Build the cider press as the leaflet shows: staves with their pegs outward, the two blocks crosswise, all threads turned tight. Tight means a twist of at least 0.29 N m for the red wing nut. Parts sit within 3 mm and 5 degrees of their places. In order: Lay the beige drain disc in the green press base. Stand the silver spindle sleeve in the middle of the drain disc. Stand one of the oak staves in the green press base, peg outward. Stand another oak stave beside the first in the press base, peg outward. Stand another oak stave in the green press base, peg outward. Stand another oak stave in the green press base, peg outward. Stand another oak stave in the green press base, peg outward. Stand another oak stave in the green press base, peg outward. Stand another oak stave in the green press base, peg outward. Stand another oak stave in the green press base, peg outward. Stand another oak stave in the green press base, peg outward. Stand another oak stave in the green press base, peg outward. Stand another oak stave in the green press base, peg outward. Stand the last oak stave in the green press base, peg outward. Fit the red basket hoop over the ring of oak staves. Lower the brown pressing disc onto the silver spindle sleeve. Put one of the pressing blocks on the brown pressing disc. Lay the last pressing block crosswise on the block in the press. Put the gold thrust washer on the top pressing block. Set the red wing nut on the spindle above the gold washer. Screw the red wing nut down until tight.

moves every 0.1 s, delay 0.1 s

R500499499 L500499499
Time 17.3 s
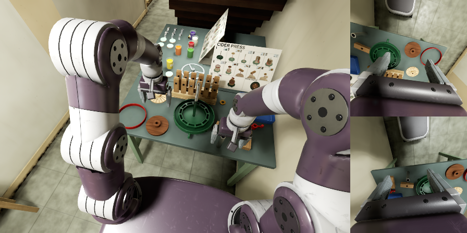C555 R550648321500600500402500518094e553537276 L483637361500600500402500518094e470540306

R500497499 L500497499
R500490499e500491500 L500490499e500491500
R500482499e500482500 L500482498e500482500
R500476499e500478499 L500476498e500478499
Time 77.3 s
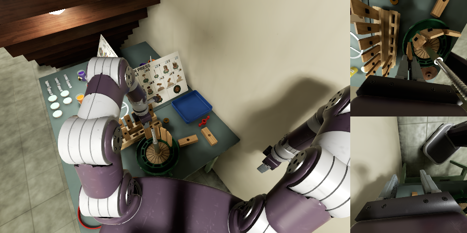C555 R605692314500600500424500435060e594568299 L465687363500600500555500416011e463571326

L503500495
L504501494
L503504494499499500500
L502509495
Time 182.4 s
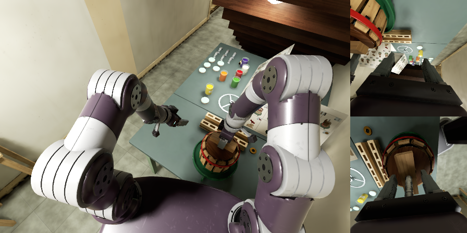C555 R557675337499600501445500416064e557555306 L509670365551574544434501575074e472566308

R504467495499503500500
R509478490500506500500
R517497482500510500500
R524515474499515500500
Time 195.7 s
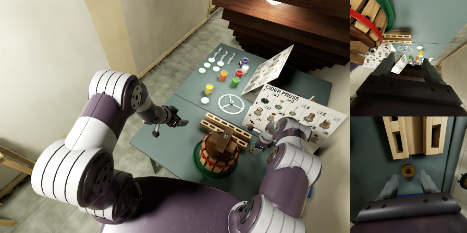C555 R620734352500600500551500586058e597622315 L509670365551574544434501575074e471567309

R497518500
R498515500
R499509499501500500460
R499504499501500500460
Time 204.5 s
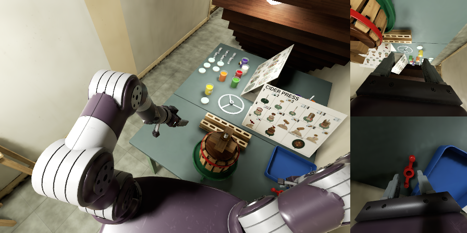C555 R641731292500600500502500600046e620608282 L509670366551574544434501575074e471567309

R499518499
R499516499
R499511499
R500506499500500500460
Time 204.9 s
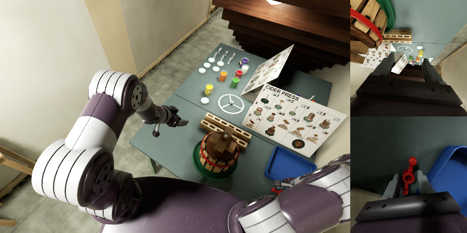C555 R641739292500600500501500600046e620616282 L509670366551574544434501575074e471567309

R499502499500500500460
R499500500500500499460
R498499500500500500490
R499498499500500500490
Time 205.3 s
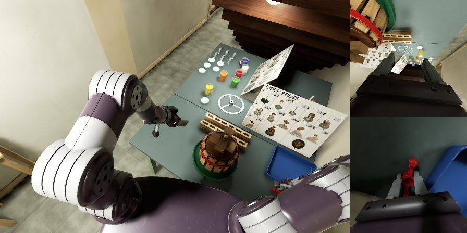C555 R641741292500600500501500600030e620618282 L509670366551574544434501575074e471567309

R499494499500500500490
R498487500500498500500
R492475503500492500500
R486464507500484500500
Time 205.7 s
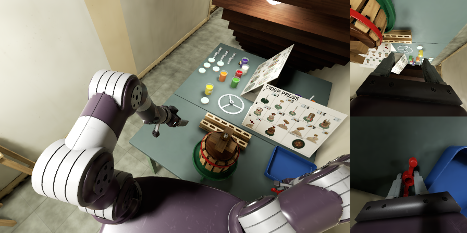C555 R641739292500600500500500600030e620615282 L509670366551574544434501575074e471567309

R477456512500472500500
R469452516500462501500
R465451518500456501500
R464451518500454501500
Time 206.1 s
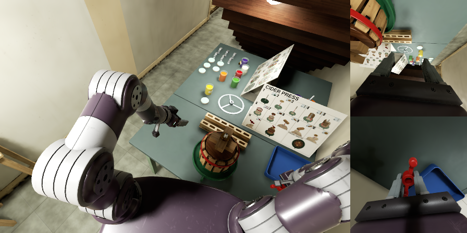C555 R632721297501600500461501592030e614596287 L509670366551574544434501575074e471567309

R463451519500452501500
R462451519499451501500
R462451519499450501500
R463451519500450501500
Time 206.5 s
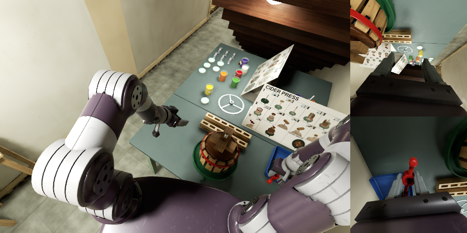C555 R616700306502600500410501543030e600575292 L509670366551574544434501575074e471567309

R463451519500450502500
R463451519499449502500
R463451519499449501500
R463452520500449501500
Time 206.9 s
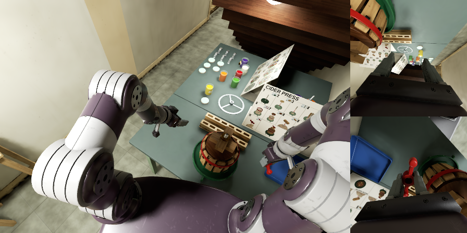C555 R600678314501600500405501468030e583557291 L509670366551574544434501575074e471567309

R462454521500448502500
R460458521500447502500
R456468523500446501500
R453479525500446501500
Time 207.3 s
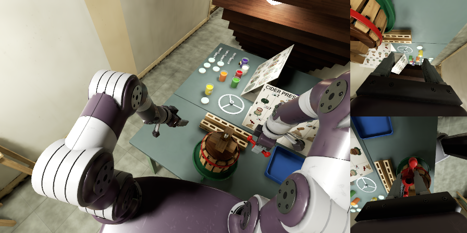C555 R583659323501600500456500410030e568545284 L509670366551574544434501575074e472567309

R452489527500448502500
R455496525500454502500
R466499518500466501500
R479499510501479501500
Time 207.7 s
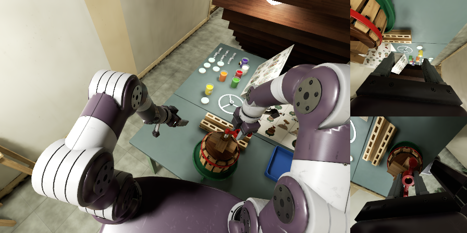C555 R563653334501600499530499405030e558545287 L509670366551574544434501575074e472567309

R490499504501490501500
R497498500
hold
hold
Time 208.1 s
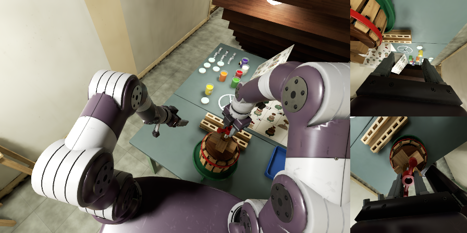C555 R557653337500600500548500412030e556546289 L509670365551574544434501575074e472567309

R499501500
R499503499
R499506498
R499508498
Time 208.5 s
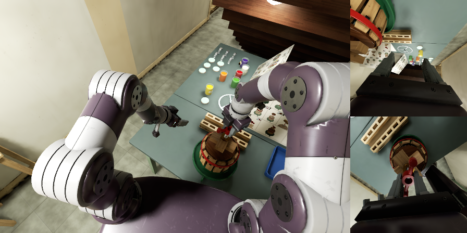C555 R557654337500600500548500412030e556546290 L509670366551574544434501575074e472567309

R499509498
R500509499
R500507499
R500504499500502501500
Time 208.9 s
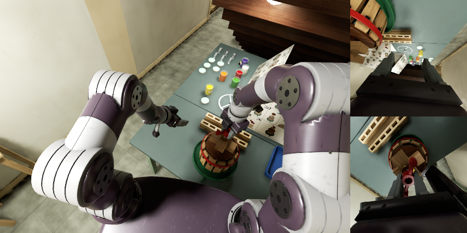C555 R557659337500600500548500412030e556548292 L509670366551574544434501575074e472567309

R499501499500511500500
R499500499500522499500
R499500499500535500500
R499500499500546500500
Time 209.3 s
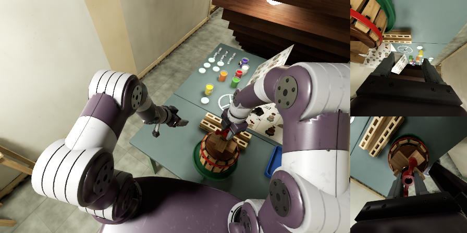C555 R557660337500600500533500405030e556549293 L509670366551574544434501575074e471567309

R499500499499550499500
R499500500499551499500
R499500500500551500500
R499500500500551500500
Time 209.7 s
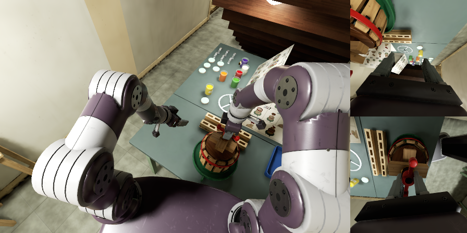C555 R557660337500600500461500408030e556549293 L509670366551574544434501575074e471567309

R499500500500551500500
R499500500500551500500
R499500500500551500500
R499500500500550500500
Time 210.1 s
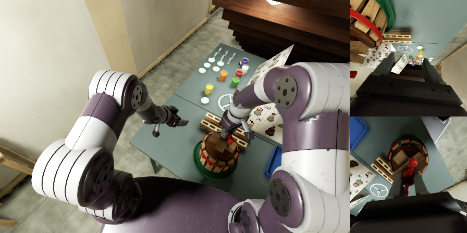C555 R557660337500600500407500462030e556549293 L509670366551574544434501575074e471567309

R499500500500550500500
R499500500500551500500
R499500500500551500500
R499500500500551499500
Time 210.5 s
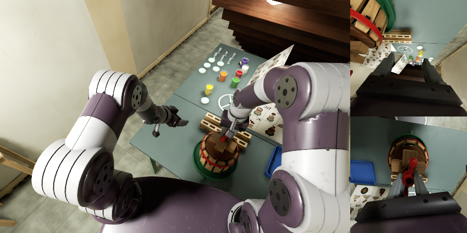C555 R557660337500600500407500538030e556549294 L509670366551574544434501575074e471567309

R499500500500551499500
R499500500500549500500
R499500500500540500500
R499501500500528500515
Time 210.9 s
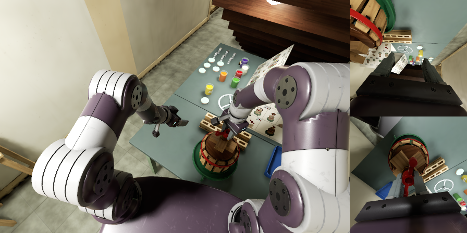C555 R557660337500600500460500591030e556549294 L509670366551574544434501575074e471567309

R499500500500515500500
hold
hold
R500498498500500500500
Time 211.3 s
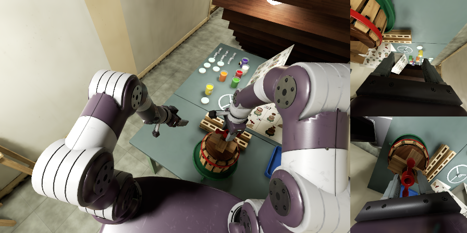C555 R557661337500600500485500599045e556549293 L509670366551574544434501575074e472567309

R500494498
R500488498
R499482495
R497478490
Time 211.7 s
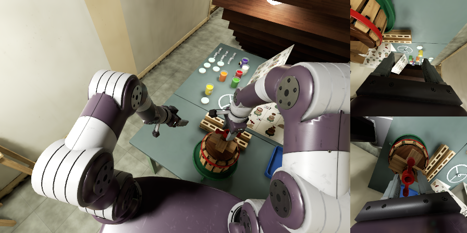C555 R557658337500600500485500599045e556548292 L509670366551574544434501575074e472567309

R494483479
R492491471500500500460
R493496474499500500460
R495498481499500500460
